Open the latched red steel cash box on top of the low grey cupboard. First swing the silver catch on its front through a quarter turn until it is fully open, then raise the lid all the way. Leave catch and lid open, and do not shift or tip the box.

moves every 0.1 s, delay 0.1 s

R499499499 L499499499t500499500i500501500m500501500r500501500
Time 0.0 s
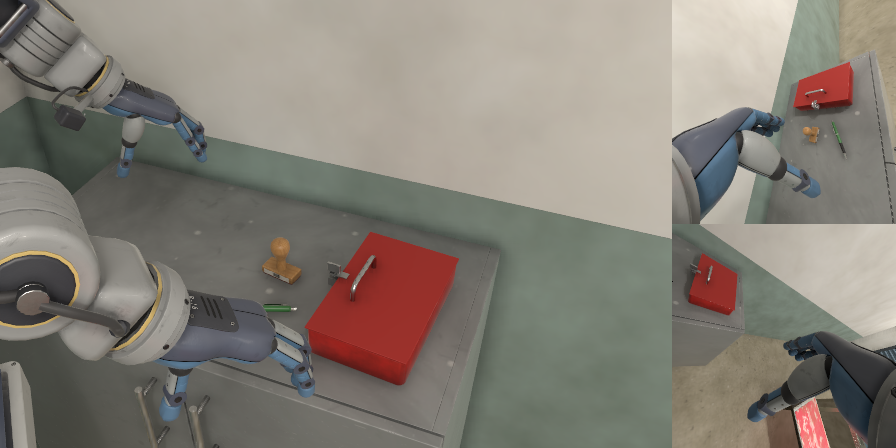C539 R480608332500600500592500540081t513490603i518589604m503590605r489590602e392526286 L444622431500600500408500460081t513510603i518411604m503411605r489410602e397523366

L501500500500503500500t500489501i500512501m500512500r500512500
L504500500500507500500i500514501
L510502501501513500500t500486501i500513501m500512500r500512500
L516505502501521501500t500488500i500511500m500512500r500512500
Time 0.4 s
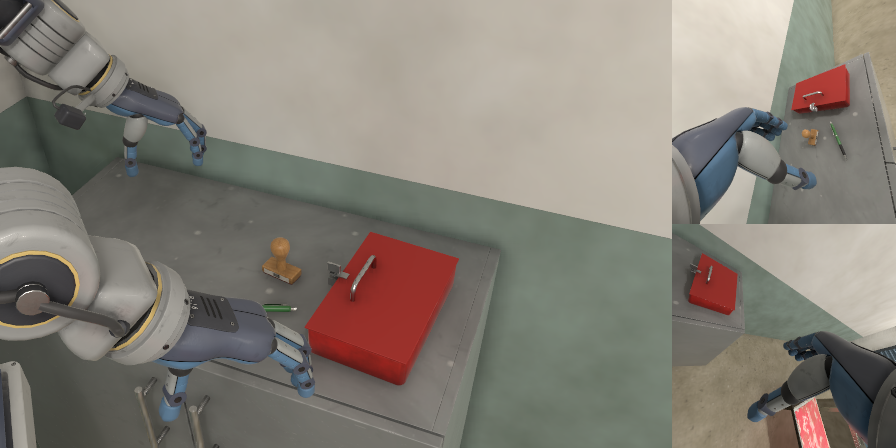C539 R480608332500600500592500540081t513490603i518589604m503590605r489590602e392526286 L446622431500600500406500467066t513501604i518423605m503421605r489421602e397524367

L521508503501526501500t500488500i500511500m500512500r500512500
L523509503501529501500t500488500i500510500m500512500r500512500
L525510503501529500500t500489500i500512500m500512500r500512500
L526511504501529500500t500490500i500506500m500508500r500507500
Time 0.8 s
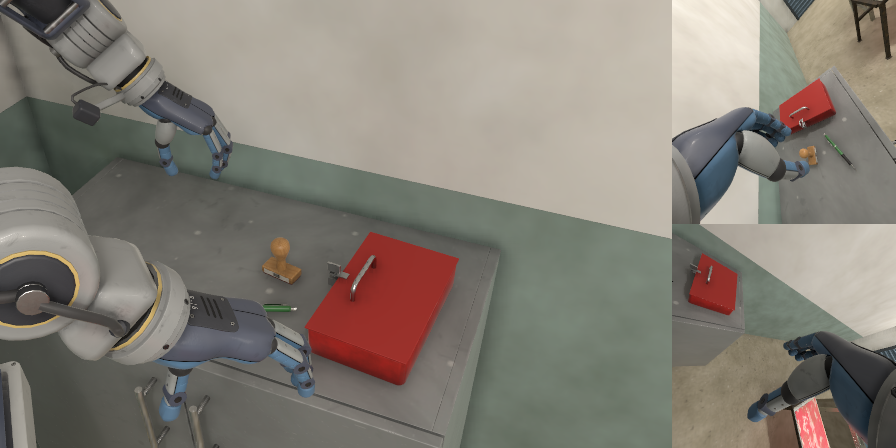C539 R480608332500600500592500540081t513490603i518589604m503590605r489590602e392526286 L455626433498600502400498506039t513487605i518436606m503435605r490435602e403527378

L526513504501530501500t500497500i500506500m500505500r500505500
L526513503501530501500t500497500m500503500r500503500
L526514503501529501500t500497499i500504499r500503500
L526515503501529500500t501486496i500509497m500505498
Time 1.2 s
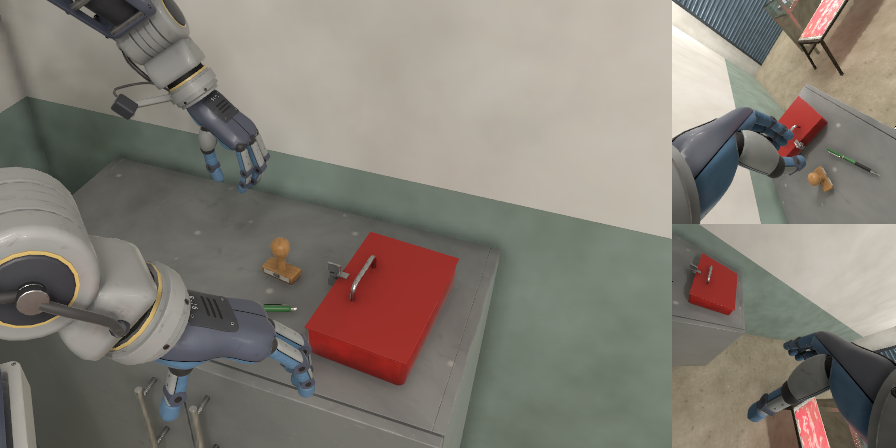C539 R480608332500600500592500540081t513490603i518589604m503590605r489590602e392526286 L467632435498600504412497548025t513480605i518443606m503442605r490442602e413534391

L526516503501529500500t500498500i500500499m500501500
L525516503501529501500i500498501
L524517503501529501500
L524518503501529501500i500498501
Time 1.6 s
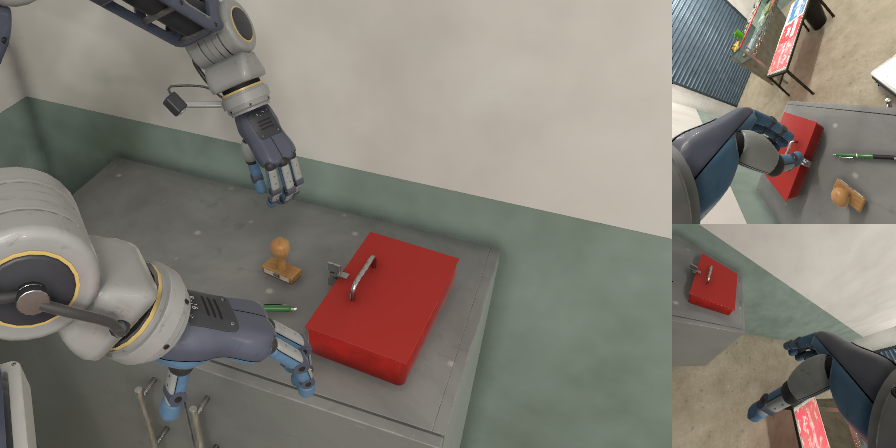C539 R480608332500600500592500540081t513490603i518589604m503590605r489590602e392526286 L478639436499600506441495581019t513476604i518444605m503444605r490443602e423545402

L522518503501529501500
L521519502501529500500
L520519503502529500500
L519519503502530501500
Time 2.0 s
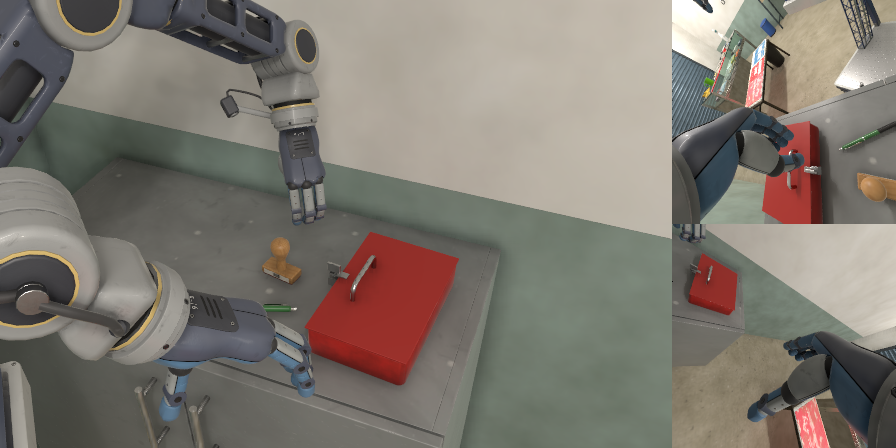C539 R480608332500600500592500540081t513490603i518589604m503590605r489590602e392526286 L488648438501600507481494598021t513477605i518444606m503444605r490443602e435559410

L516519502501530501500
L514520502501529501500
L512520502501527501500
L511521501501525500500
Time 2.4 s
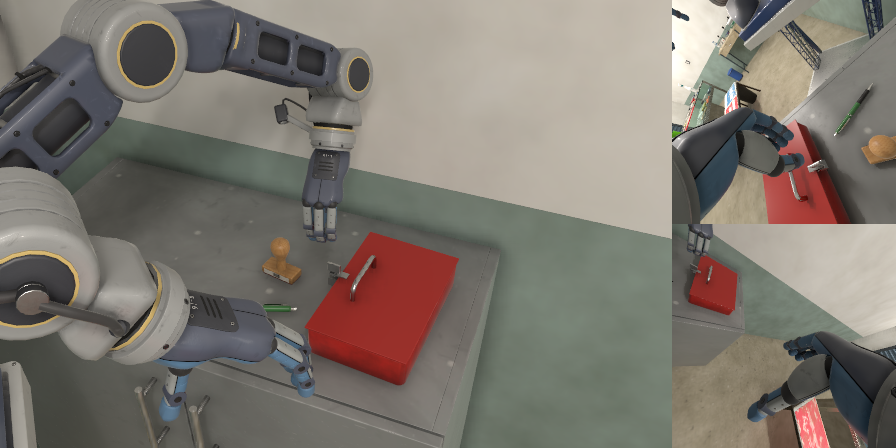C539 R480608332500600500592500540081t513490603i518589604m503590605r489590602e392526286 L495656439503600508524492597021t513477605i518443606m503444605r490443602e446574412

L507521502501517500500
L504519501501508500500
L502512501
L500505499
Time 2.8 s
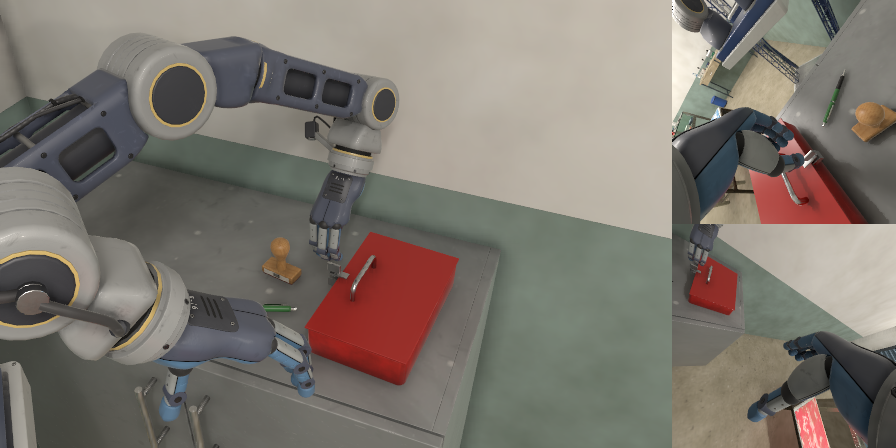C539 R480608332500600500592500540081t513490603i518589604m503590605r489590602e392526286 L498665440504600508544491589021t513477605i518443606m503444605r490443602e452585412

hold
hold
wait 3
L499498499
hold
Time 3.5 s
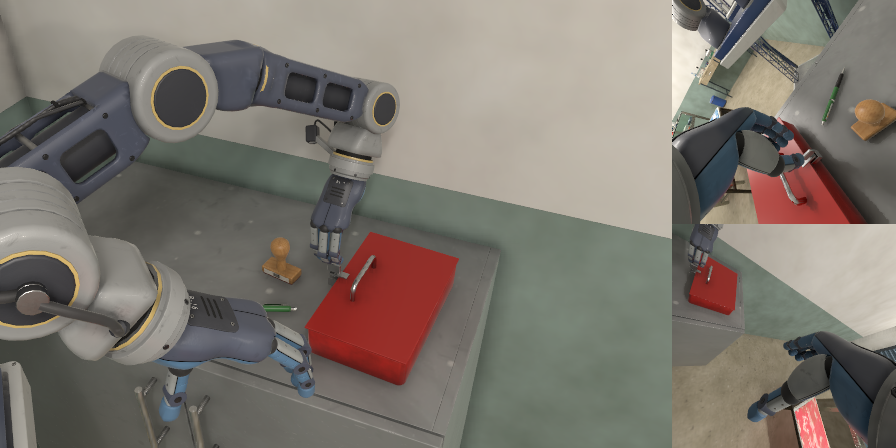C539 R480608332500600500592500540081t513490603i518589604m503590605r489590602e392526286 L498666440504600508544491589021t513477605i518443606m503444605r490443602e452586412

L499498500
hold
hold
L500504500
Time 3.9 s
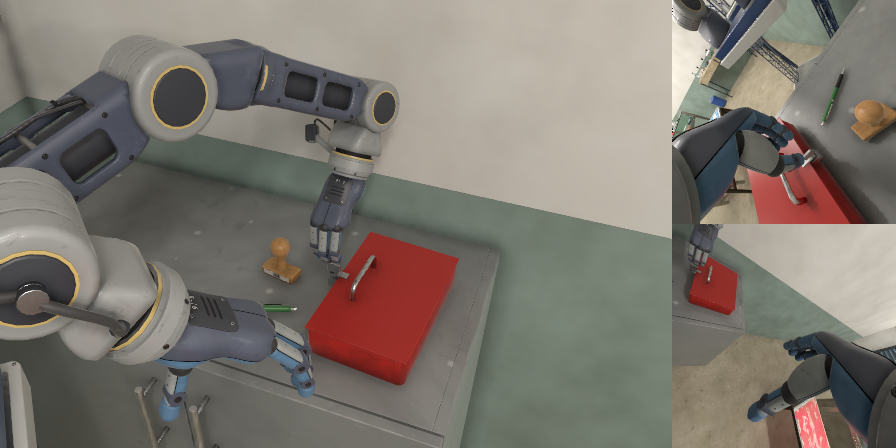C539 R480608332500600500592500540081t513490603i518589604m503590605r489590602e392526286 L498665440504600508544491589021t513477605i518443606m503444605r490443602e452586412

L500511500
L501517501
L501519501
L501516501
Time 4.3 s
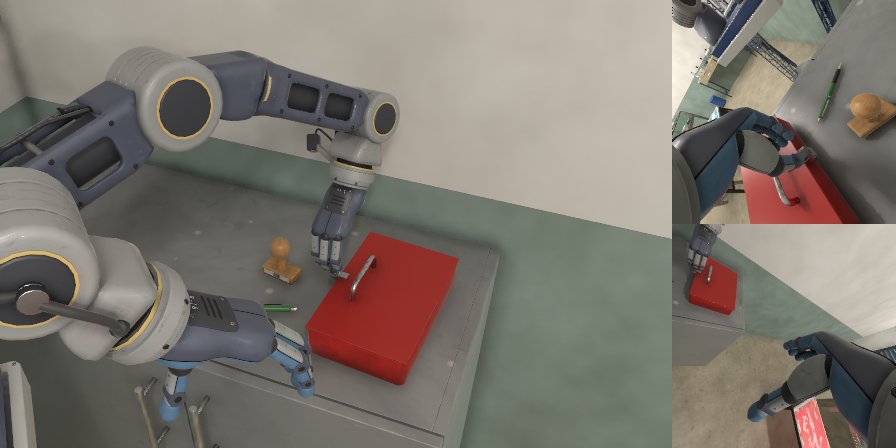C539 R480608332500600500592500540081t513490603i518589604m503590605r489590602e392526286 L499671441504600508544491589021t513477605i518443606m503444605r490443602e453589413

L501510500
L500504500
hold
hold
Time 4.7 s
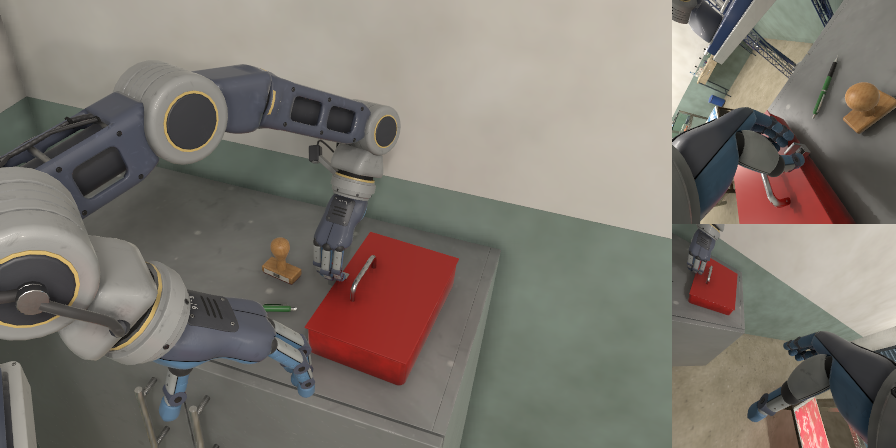C539 R480608332500600500592500540081t513490603i518589604m503590605r489590602e392526286 L499675441504600508544491589021t513477605i518443606m503444605r490443602e454593414

Lt500495500i500506500m500505500r500505500
hold
Lt500495500i500506500m500505500r500505500
Lt500495500i500506500m500506500r500505500
Lt500496500i500506500m500505500r500505500
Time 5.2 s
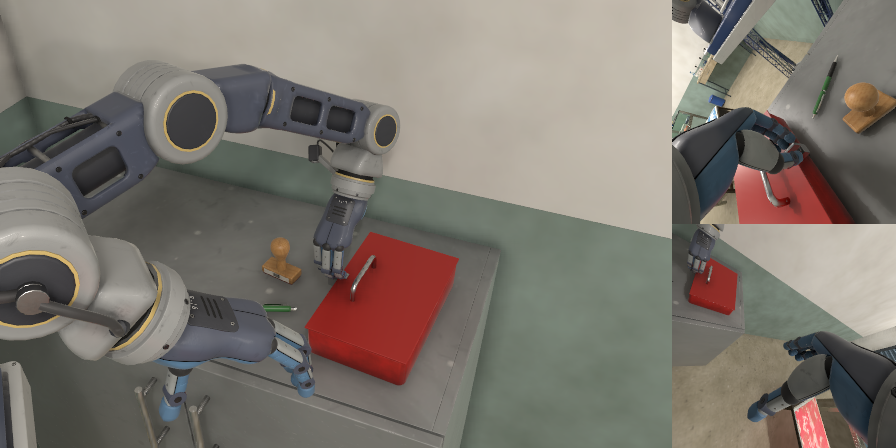C539 R480608332500600500592500540081t513490603i518589604m503590605r489590602e392526286 L499675441504600508544491589012t513473605i518449606m503448605r490448602e454593414

Lt500495500i500507500m500506500r500505500
Lt500495500m500506500r500506500
Lt500495500i500502499m500501500r500506500
L499500500500498500500t500498500i500503499m500502499r500507500
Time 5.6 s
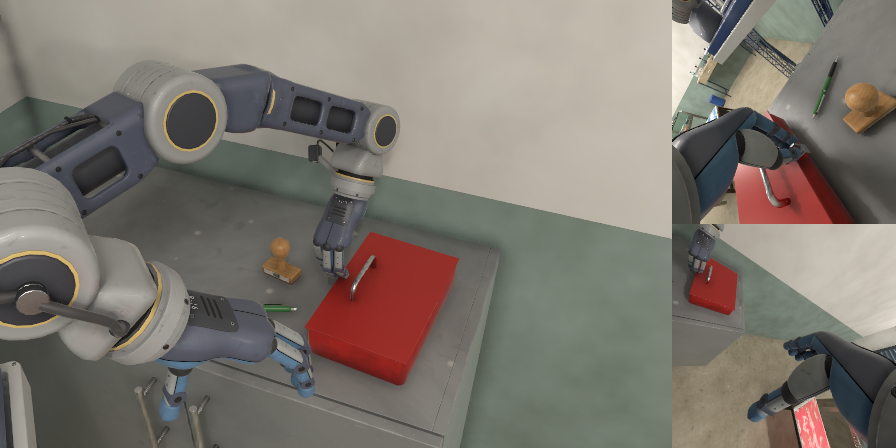C539 R480608332500600500592500540081t513490603i518589604m503590605r489590602e392526286 L499675441504600508544491589002t513468605i518454607m503453606r489454602e454593414

L499500500500494500500t501488495i499511496m500505497r500506500e501500499
L499500500500489500500t503477489i498516493m500509495
L500499499500485500500t504470483i498519491m501510495
L499499500500482500500t504469483
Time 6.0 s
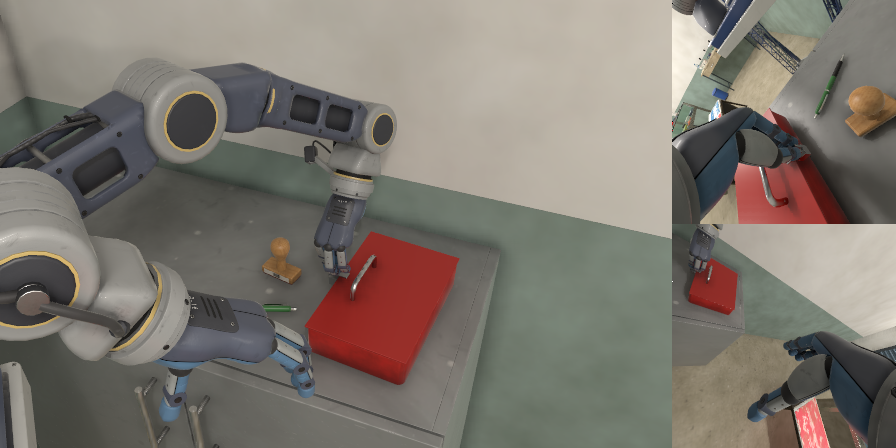C539 R480608332500600500592500540081t513490603i518589604m503590605r489590602e392526286 L499675441503600508536491593000t513468605i519457606m503455605r489461603e454593413

L499499499500481500500i496515492
L499499499500481500500i497517492
L500499499500481500500t506471484
L500499499500481500500
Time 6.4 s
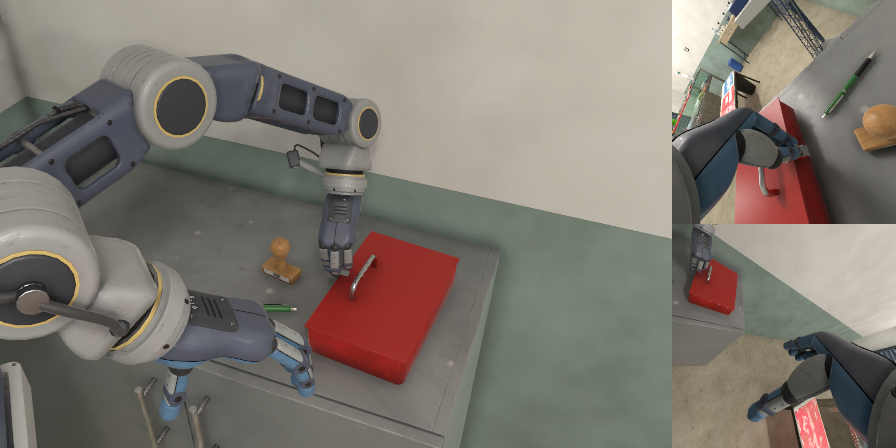C539 R480608332500600500592500540081t513490603i518589604m503590605r489590602e392526286 L499675441501600508510491599000t512467604i517457606m504455605r489462603e451589415

L499499499500481500500
L499499499500482500500
L499499499500482500500
L499499499500481500500
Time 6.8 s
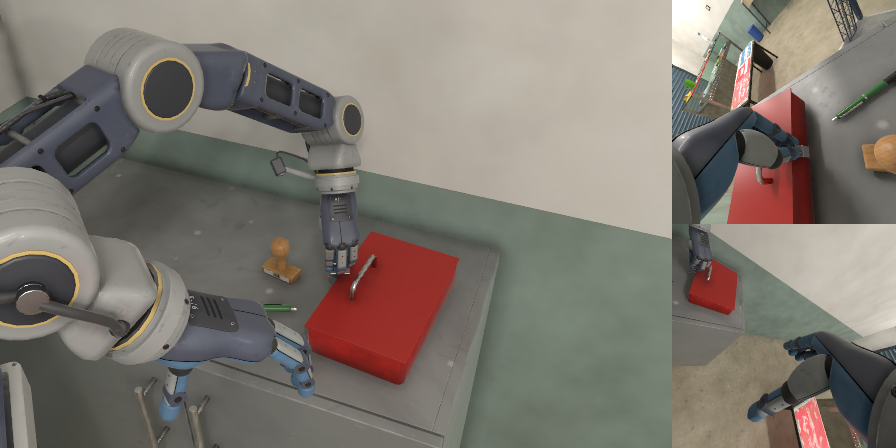C539 R480608332500600500592500540081t513490603i518589604m503590605r489590602e392526286 L499675441498600508482492598000t512467604i518457606m504454606r489462603e447585416

L499499499501481500500
L499499499501481500500
L499499499500482500500
L499499499500482500500
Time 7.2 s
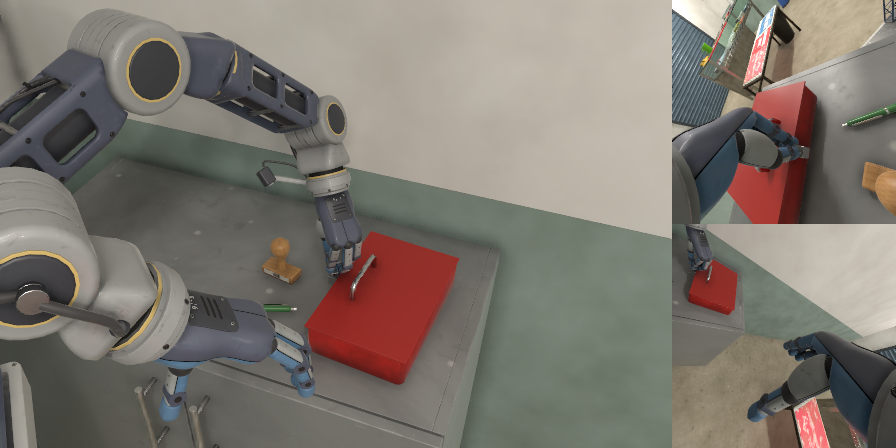C539 R480608332500600500592500540081t513490603i518589604m503590605r489590602e392526286 L499675441496600508455491589000t512467604i518457606m504454606r489462603e444579417

L499499499500481500500
L499499499500481500500
L499499499500482500500
L499499500500482500500e499489495
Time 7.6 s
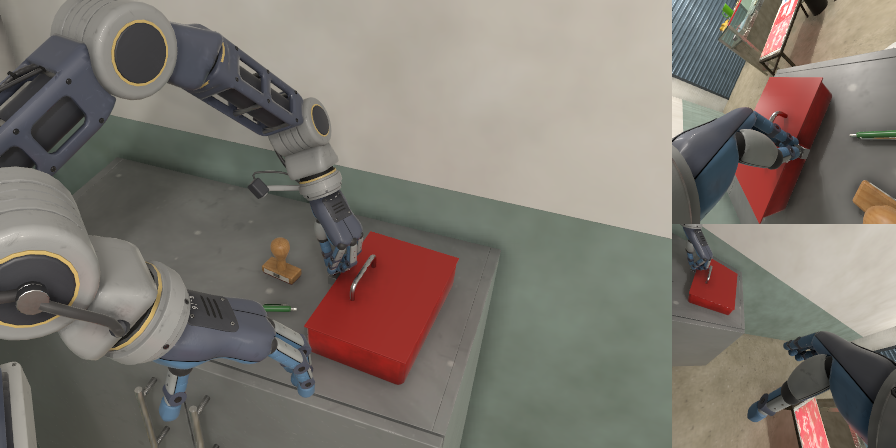C539 R480608332500600500592500540081t513490603i518589604m503590605r489590602e392526286 L499675440494600506433492573000t512467604i518457606m504454606r489462603e442575416

L499499500500481500500
L500499499501481500500
L499500499501481500500t507471484m500511495
L499499499500482500500
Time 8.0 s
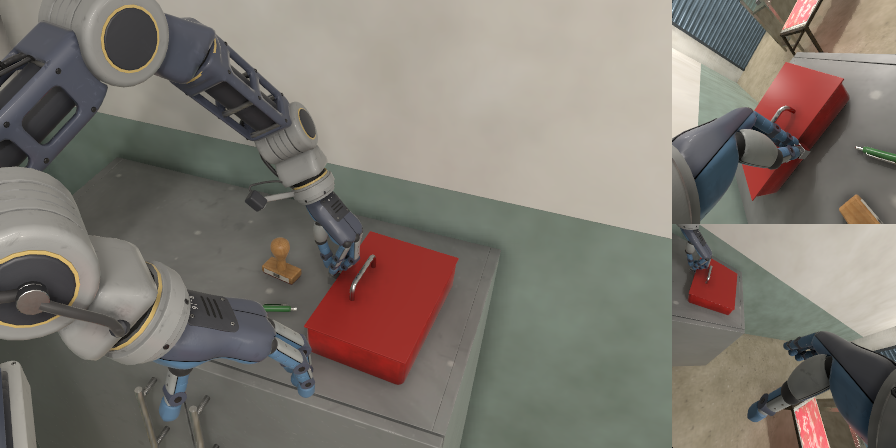C539 R480608332500600500592500540081t513490603i518589604m503590605r489590602e392526286 L500675440493600504415492552000t512467604i518457606m504454606r489462603e440570414

L499499500500483500500
L500500499500485501500
L500500499500490501500
L499499499500495500500
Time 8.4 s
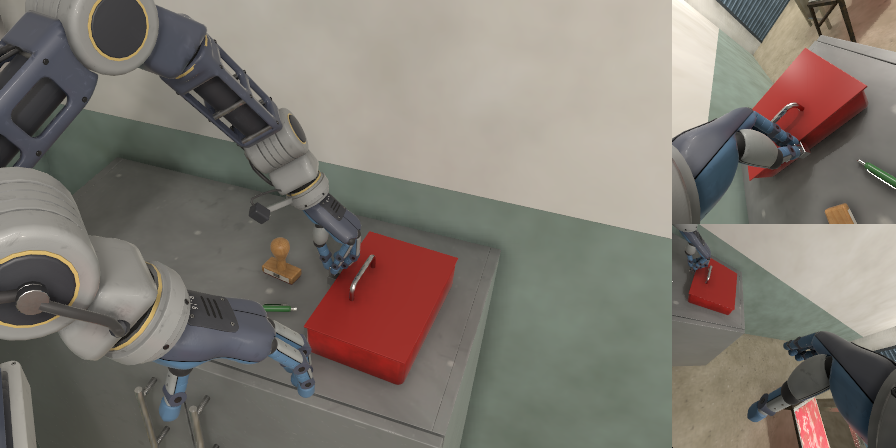C539 R480608332500600500592500540081t513490603i518589604m503590605r489590602e392526286 L500675440492600502405491529000t513467604i518457606m505455606r489462603e439567413

hold
L499500499500499500500
hold
hold
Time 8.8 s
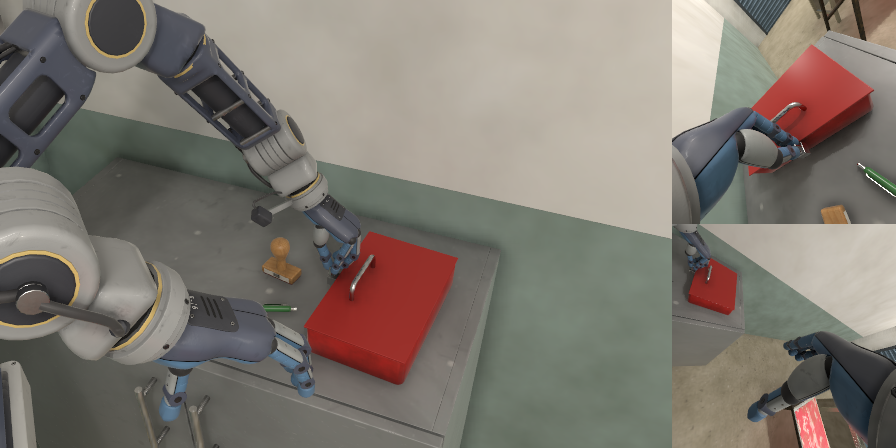C539 R480608332500600500592500540081t513490603i518589604m503590605r489590602e392526286 L500675440492600502403491524000t513467604i518457606m505454606r489462603e439566413

Lt504484494i499509497m499506497
Lt501500500i500499500m500501500
Lt500502500i500498501m500498500r500498500
Lt500504500i499496501m501496500r500495500
Lt500506499i500488500m500493499r500489500
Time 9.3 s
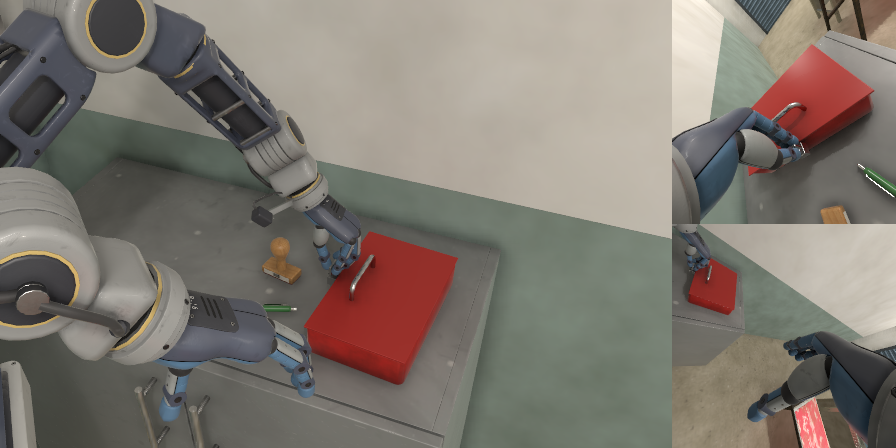C539 R480608332500600500592500540081t513490603i518589604m503590605r489590602e392526286 L500675440491600502403491524003t512469605i519455606m505453606r489461602e439566413

Lt501506500i499489500m499494499
Lt500502500i499494499m498498499r500493500
Li499500499r500495500
L500496500t500505500i500497499m499495500r500492500
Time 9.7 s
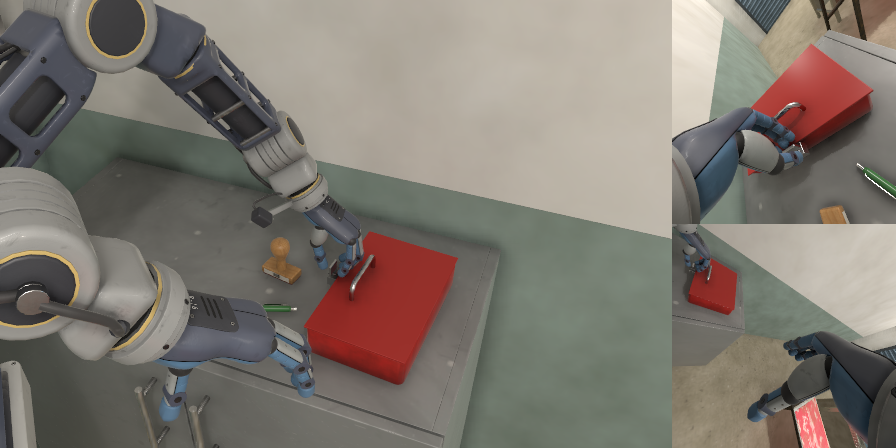C539 R480608332500600500592500540081t513490603i518589604m503590605r489590602e392526286 L500676440491600502403491524015t513474604i518446606m504447605r489451602e439566413

L501492499t500505500r500492500
L503486496502502499500
L506480492503504497500
L511478487505506495500
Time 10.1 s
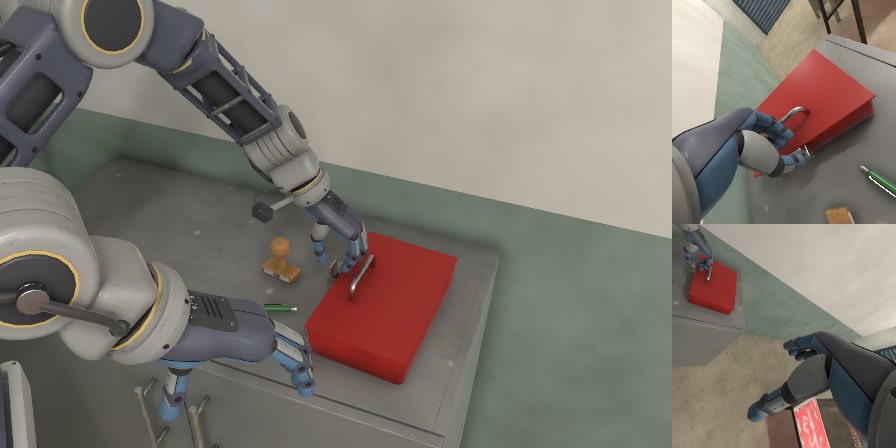C539 R480608332500600500592500540081t513490603i518589604m503590605r489590602e392526286 L501672439492600504404492526023t512478604i518443605m504442605r489443602e439564411

L515482482507509493500
L516489480508511493500
L512496485508510493500
L507501490506508494500
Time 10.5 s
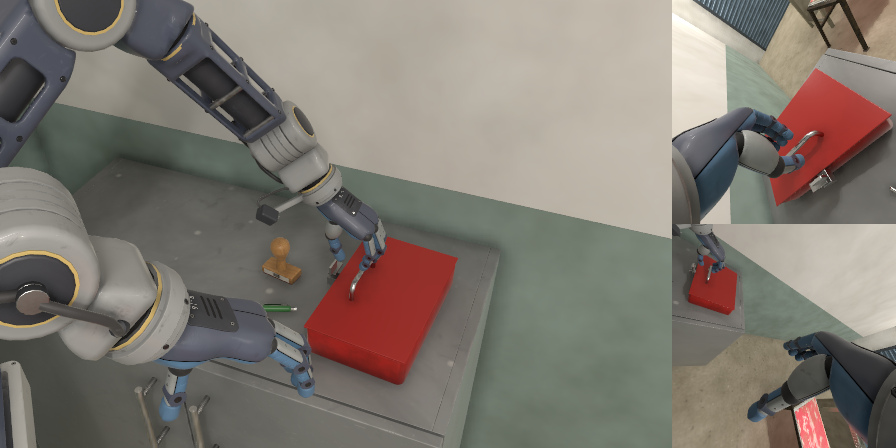C539 R480608332500600500592500540081t513490603i518589604m503590605r489590602e392526286 L507666433503599514408497538024t512479604i518443605m504442605r489442602e436559410

L503503495504505496500
L501502498502503498500
hold
hold
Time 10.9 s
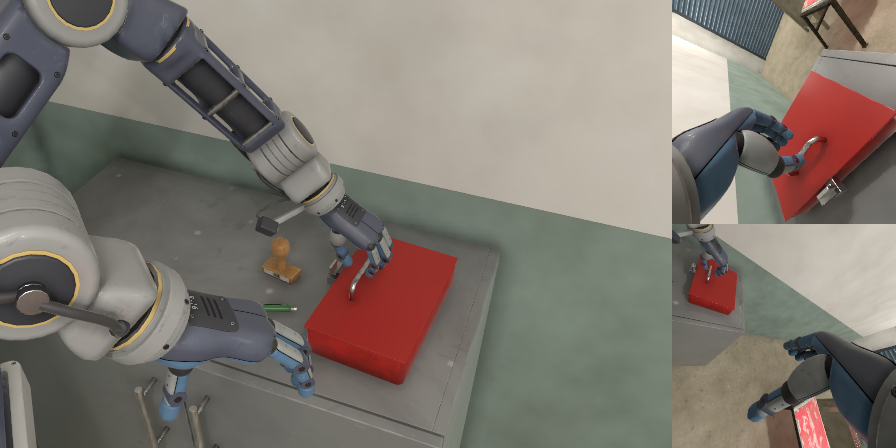C539 R480608332500600500592500540081t513490603i518589604m503590605r489590602e392526286 L509667431509598519410500544024t512479604i518443605m504442605r489442602e433561413

hold
L500505500
L500510502
L500515503
L500517504
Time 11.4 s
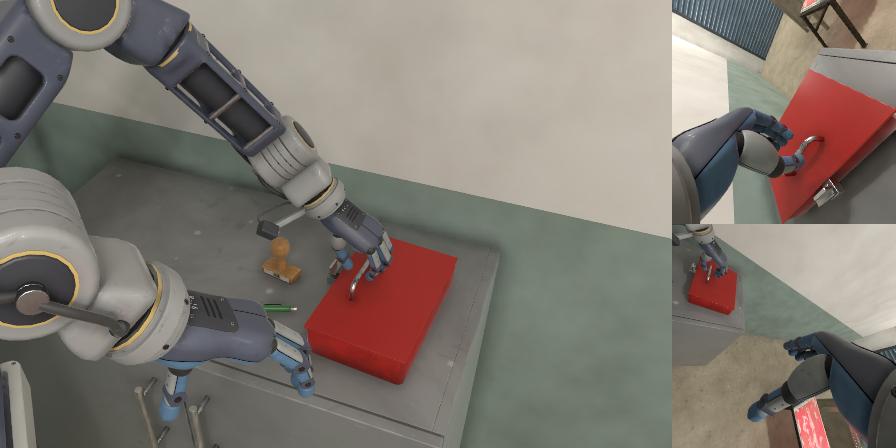C539 R480608332500600500592500540081t513490603i518589604m503590605r489590602e392526286 L509669432509598519410500544024t512479604i518443605m504442605r489442602e433563414

L500514503
L500509502
hold
hold
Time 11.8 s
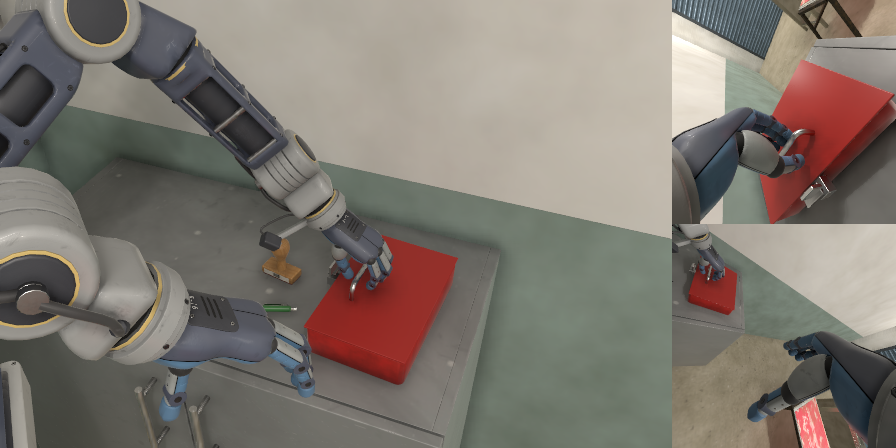C539 R480608332500600500592500540081t513490603i518589604m503590605r489590602e392526286 L510675433509598519410500544024t512479604i518443605m504442605r489442602e434568418

L499499499
Lt500495500i500505500m500505500r500506500
hold
Lt500495500i500505500m500505500r500506500
Lt500496500i500505500m500505500r500506500
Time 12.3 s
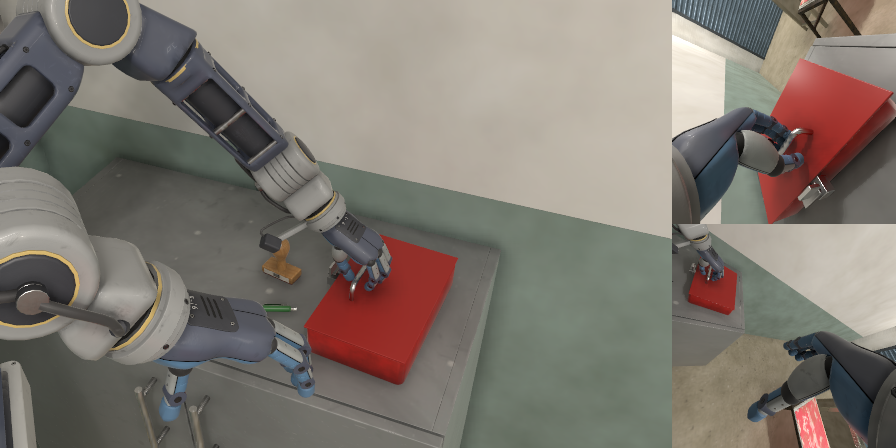C539 R480608332500600500592500540081t513490603i518589604m503590605r489590602e392526286 L510676433509598519410500544017t512476604i518446605m504445605r489446603e434568418

Lt500496500i500505500m500505500
Lt500496500i500505500m500505500
Lt500499500i500501500m500501500
Lt501492497i499505498m500502499
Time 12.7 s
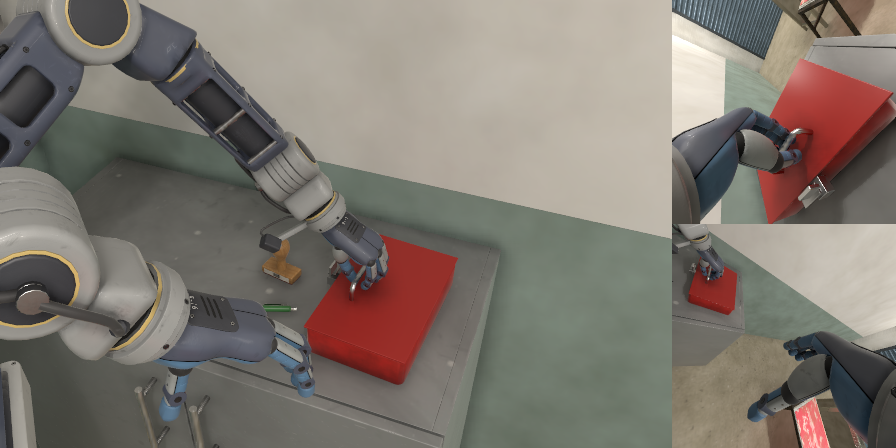C539 R480608332500600500592500540081t513490603i518589604m503590605r489590602e392526286 L510676433509598519410500544007t513471604i518452605m504451605r489452603e434568418

Lt500497499i500503499
Lt501490497i500506498m500504499
Lt501486494i500508497m500505498
Lt502484493i499509496m500505498r500506500
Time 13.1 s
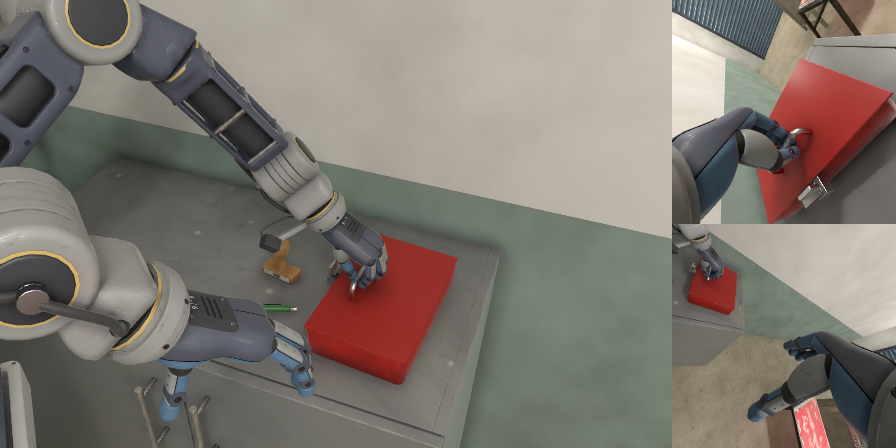C539 R480608332500600500592500540081t513490603i518589604m503590605r489590602e392526286 L510676433509598519410500544000t513466603i518456604m504453604r489452603e434568418

L500497499501500500500i499508497e503498496
L501495499502500501500t502489495i499507497r501506498
L502491498504500503500t502490496i499506498m500501500r501505498
L504486497506500505500t502492497
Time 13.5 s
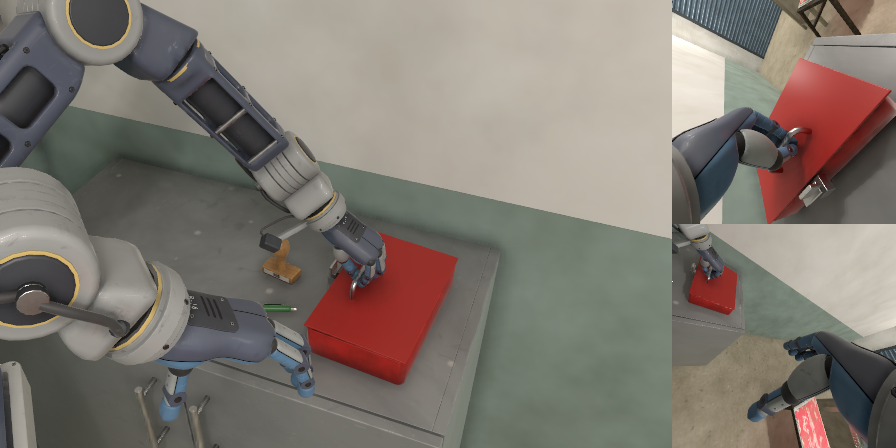C539 R480608332500600500592500540081t513490603i518589604m503590605r489590602e392526286 L510675433508598520410499544000t512463602i518457604m503457603r489455603e435568417

L506481495508501507500t502494498i500505498m500500501r500503499
L509478494509501508500t501495499i500504499
L511478493510500509500t501497500i500502500m500499501
L512479492511500509500t501499500
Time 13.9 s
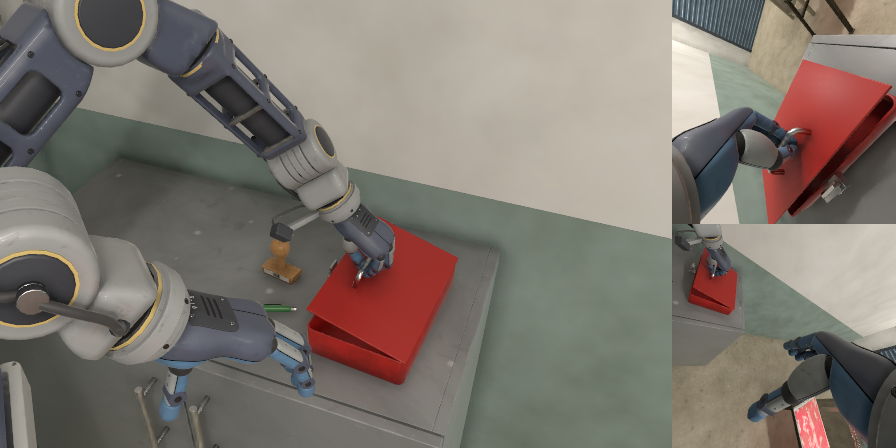C539 R480608332500600500592500540081t513490603i518589604m503590605r489590602e392526286 L512669432499595530412486544000t512464602i517457604m503457604r489456603e443560403

L514480492511501509500t501500500i500502499
L515481491511502509500t501500500i500502499
L516483491511502510500t500504501i500497500m500497500r500498499
L517485490511502510500
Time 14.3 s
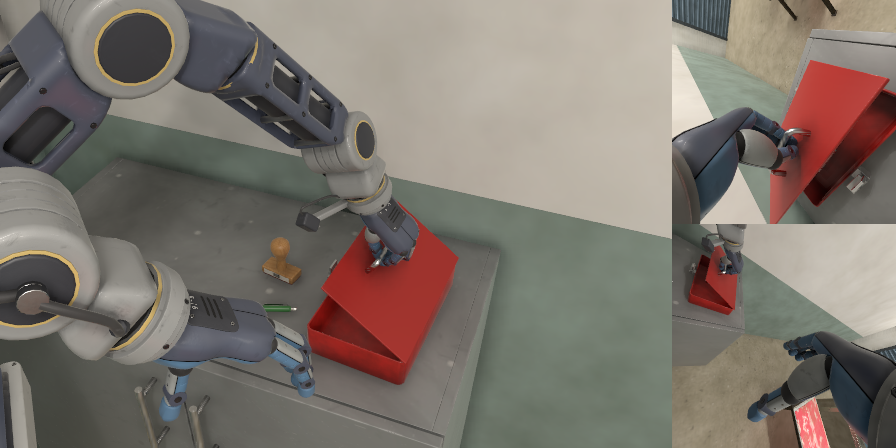C539 R480608332500600500592500540081t513490603i518589604m503590605r489590602e392526286 L518660429488589544415467542000t512465603i517456605m503456605r489456603e454557384

L519487489511502509500m500497501r501497499
L520489489510502509500m500499501r501498499
L520492489510503509500r500499500
L521494488510503510500t500499500
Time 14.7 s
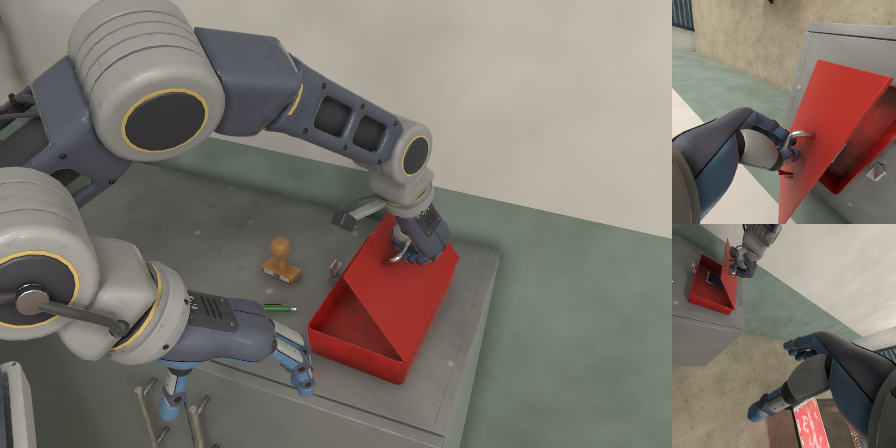C539 R480608332500600500592500540081t513490603i518589604m503590605r489590602e392526286 L526655426477578558422450538004t512469604i517453605m503453605r490452602e464562367

L521496488510503510500
L521498488510504510500
L521500489510504510500t501498500
L521502489509504509500
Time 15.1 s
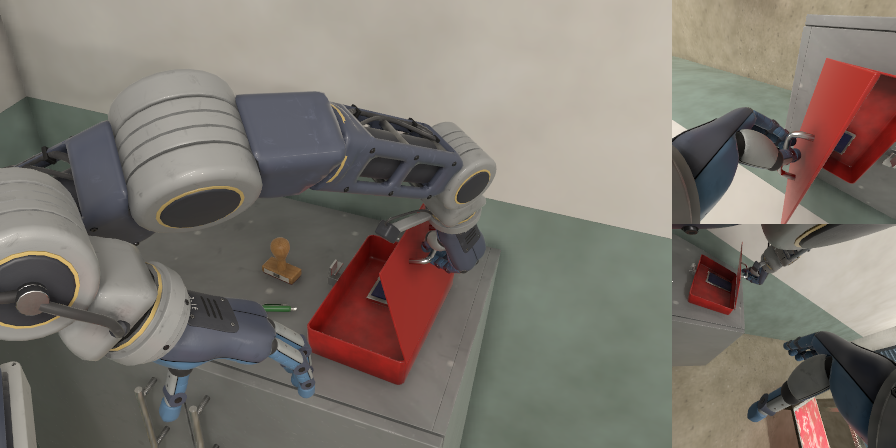C539 R480608332500600500592500540081t513490603i518589604m503590605r489590602e392526286 L535653421470565570433434533004t512469605i517453605m503453605r489452602e472573357

L519504489508503509500
L516505491507503508500t500499500
L513505493506503507500
L510504495505503505500t500501500
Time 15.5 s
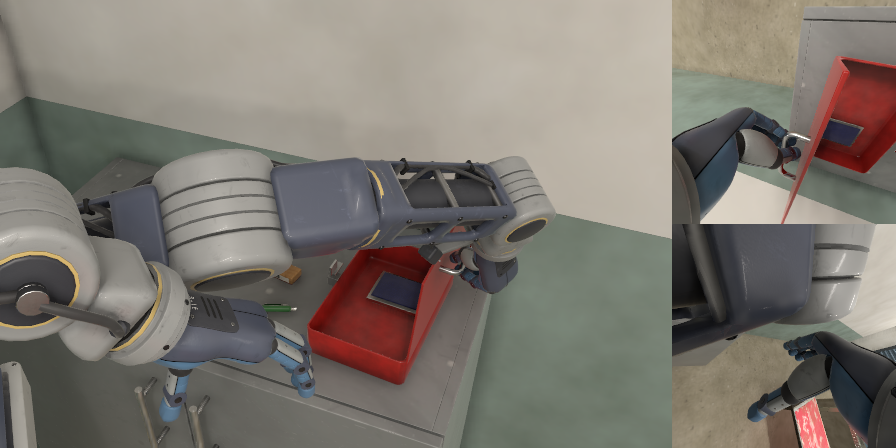C539 R480608332500600500592500540081t513490603i518589604m503590605r489590602e392526286 L543654417466552578444422527002t513468605i517453605m503453605r489452602e477587354

L507503496504502504500
L503502498
L501501499501501501500
hold
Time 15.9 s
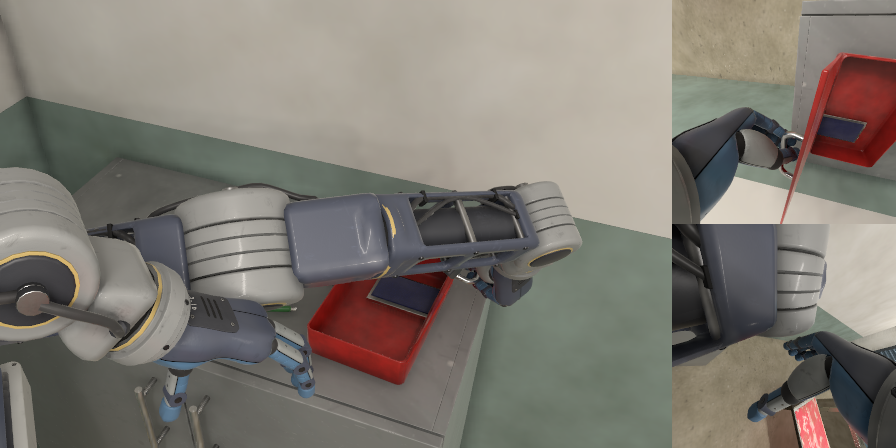C539 R480608332500600500592500540081t513490603i518589604m503590605r489590602e392526286 L547656415465545582450417525003t513469605i517453605m503453605r489452602e479595355

hold
hold
Lt500504500i500496500m500496500r500496500
hold
hold
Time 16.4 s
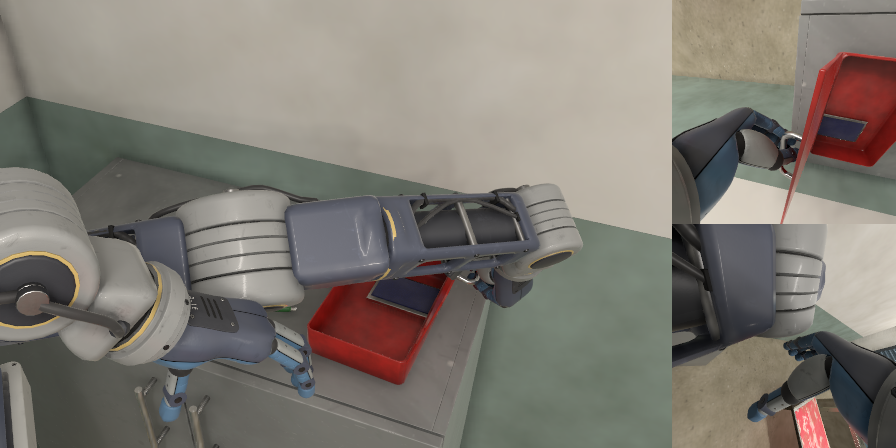C539 R480608332500600500592500540081t513490603i518589604m503590605r489590602e392526286 L547656415465545582451417525006t513470605i517452605m503451605r489450602e479595355

hold
hold
Le500497506
hold
Lt500504500i500496500m500496500r500497500e499497505
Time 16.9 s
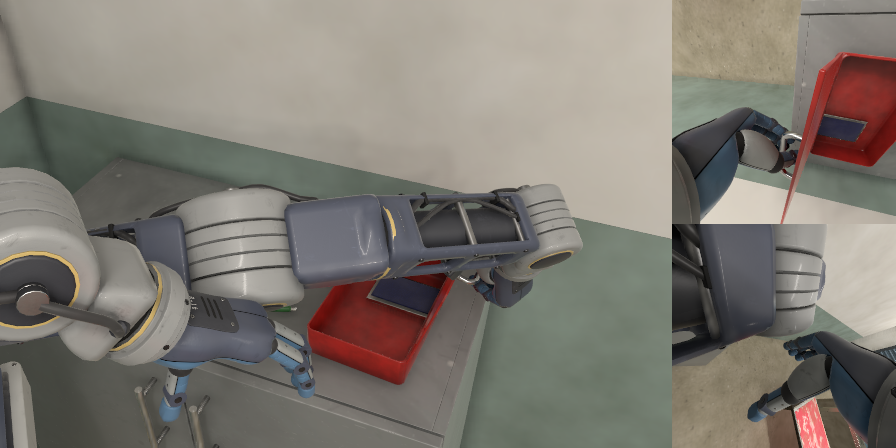C539 R480608332500600500592500540081t513490603i518589604m503590605r489590602e392526286 L547656415465545582451417525011t513473605i517449605m503449606r489448602e479594356

L500498498
L500497496t500503500
L501496494
L502495492
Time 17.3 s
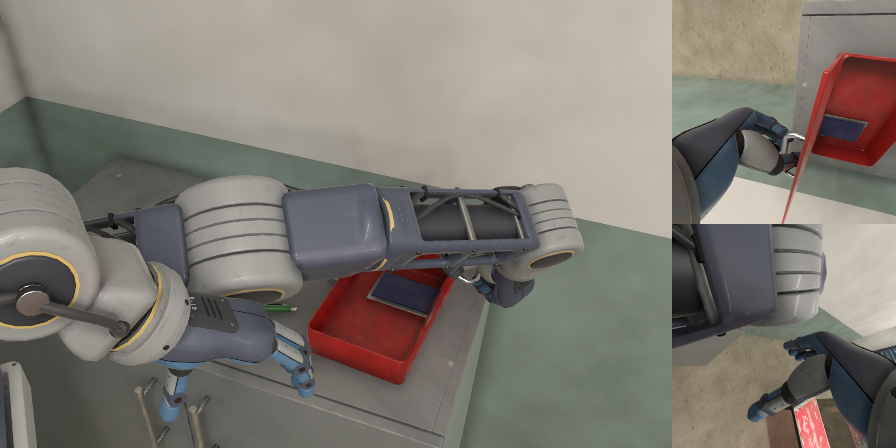C539 R480608332500600500592500540081t513490603i518589604m503590605r489590602e392526286 L547655415465545582450417525018t513476605i517446605m503445606r489445602e479594357

L504491488
L506487483500499499500t500507500i500493500m500494500r500493500
L509480478499497497500t500514500i500486500m500487500r501490500
L510475475497494495500r501489500
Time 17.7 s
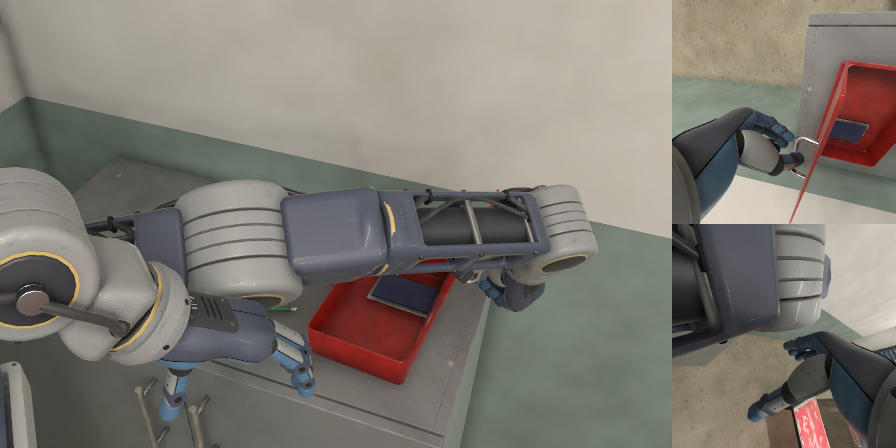C539 R480608332500600500592500540081t513490603i518589604m503590605r489590602e392526286 L550652410465545582450417524020t513477605i517444605m503444606r489444602e479594355

L509472476495491492500t500508500r500492500
L508471480494490491500
L507472483493489490500
L505477487494490491500r500499500
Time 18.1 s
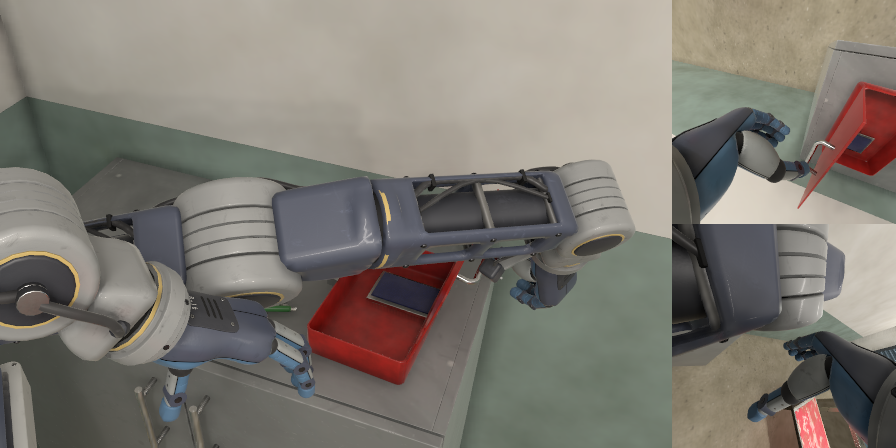C539 R480608332500600500592500540081t513490603i518589604m503590605r489590602e392526286 L554641399461554575439424523044t513489605i517432605m503432606r490433602e479593356

L503484491496493493500
L501491494497495496500
L500495496
hold
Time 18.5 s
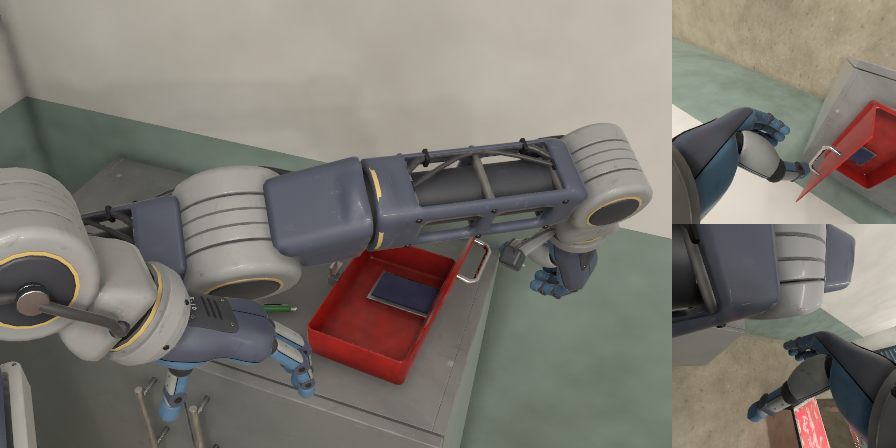C539 R480608332500600500592500540081t513490603i518589604m503590605r489590602e392526286 L556634395459563566429433520045t513489605i517432605m503432606r489432602e479592358

hold
hold
hold
hold
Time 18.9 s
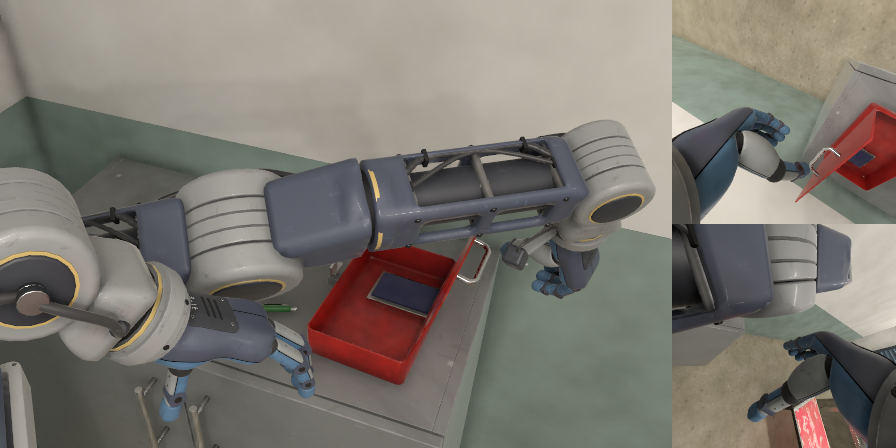C539 R480608332500600500592500540081t513490603i518589604m503590605r489590602e392526286 L556634395459563566429433520045t513489605i517432605m503432606r489432602e479594359

hold
hold
hold
hold
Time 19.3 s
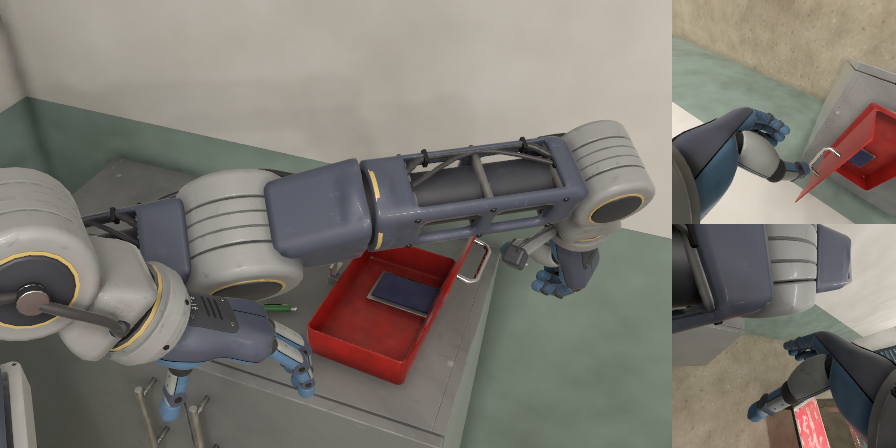C539 R480608332500600500592500540081t513490603i518589604m503590605r489590602e392526286 L556634395459563566429433520045t513489605i517432605m503432606r489432602e479594359

hold
hold
hold
hold
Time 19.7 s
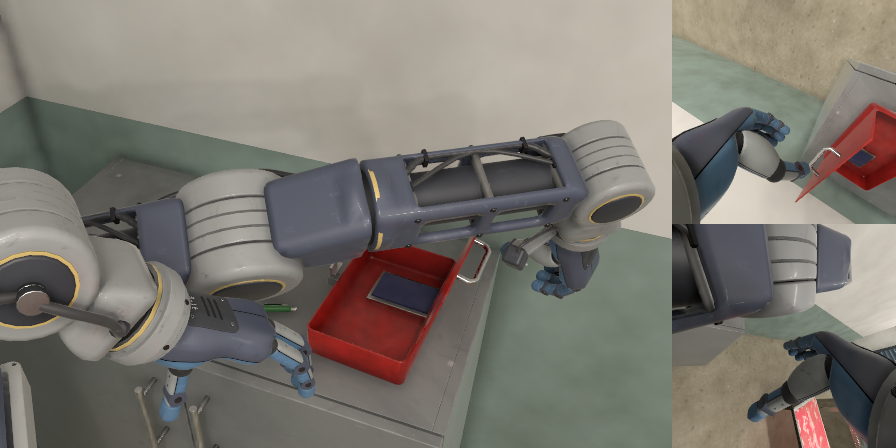C539 R480608332500600500592500540081t513490603i518589604m503590605r489590602e392526286 L556634395459563566429433520045t513489605i517432605m503432606r489432602e479594359

done
